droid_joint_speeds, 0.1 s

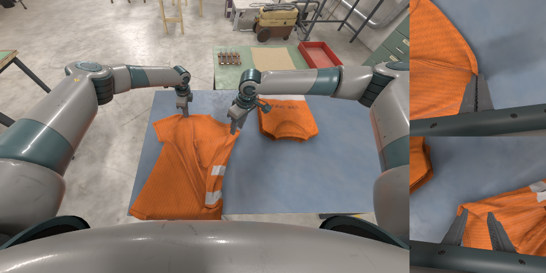R joints 82 35 -101 109 78 -77 33, 550 -150 904, -1 1 -100, -67 74 1, 43. L joints 79 15 -109 63 90 -66 -47, 711 106 814, 0 0 -100, 99 -13 0, 2. Torso joints 789. Base. Head 0 57. Camera 126 -1 1501, 54 0 -84, 0 -100 0

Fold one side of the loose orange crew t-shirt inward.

[-0.01, -0.08, -0.03, -0.46, 0.09, 0.08, -0.96, 0.66, 0.00, 0.00, 0.00, 0.00, 0.00, 0.00, 0.00, 1.00, 0.003, 0.000, 0.000, 0.00, 0.00, 0.00]
